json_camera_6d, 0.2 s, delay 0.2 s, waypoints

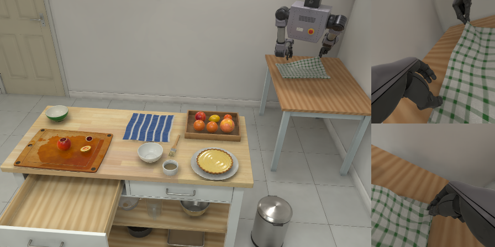R 1367 -683 3285, -29 88 39, 8 -38 92, 0, tips 14 47 124, 21 53 127, 5 47 124, -12 43 56, -28 40 50. L 1059 -673 3319, 12 84 53, -66 46 -59, 44, tips 15 -17 125, 23 -76 125, 5 -77 125, -11 -40 66, -27 -38 60. Base. Camera 1452, 2 -81 -58
{"right": {"position": [1.367, -0.683, 3.285], "rotation": [-0.955, -0.293, -0.044, 0.075, -0.383, 0.921], "gripper": 0.000, "thumb": [0.014, 0.047, 0.124], "index": [0.021, 0.053, 0.127], "middle": [0.005, 0.047, 0.124], "ring": [-0.012, 0.043, 0.056], "little": [-0.028, 0.040, 0.050]}, "left": {"position": [1.059, -0.673, 3.319], "rotation": [0.745, 0.277, -0.606, -0.656, 0.464, -0.595], "gripper": 0.044, "thumb": [0.015, -0.017, 0.125], "index": [0.023, -0.076, 0.125], "middle": [0.005, -0.077, 0.125], "ring": [-0.011, -0.040, 0.066], "little": [-0.027, -0.038, 0.060]}, "base": [0.000, 0.000, 0.000]}

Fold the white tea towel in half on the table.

{"right": {"position": [1.366, -0.696, 3.298], "rotation": [-0.951, -0.301, -0.066, 0.064, -0.402, 0.913], "gripper": 0.000, "thumb": [0.018, 0.069, 0.115], "index": [0.020, 0.038, 0.121], "middle": [0.005, 0.040, 0.120], "ring": [-0.012, 0.043, 0.056], "little": [-0.027, 0.040, 0.051]}, "left": {"position": [1.058, -0.673, 3.319], "rotation": [0.748, 0.278, -0.603, -0.654, 0.463, -0.598], "gripper": 0.044, "thumb": [0.015, -0.018, 0.125], "index": [0.023, -0.077, 0.125], "middle": [0.005, -0.076, 0.125], "ring": [-0.012, -0.040, 0.066], "little": [-0.027, -0.037, 0.059]}, "base": [0.001, 0.000, 0.000]}
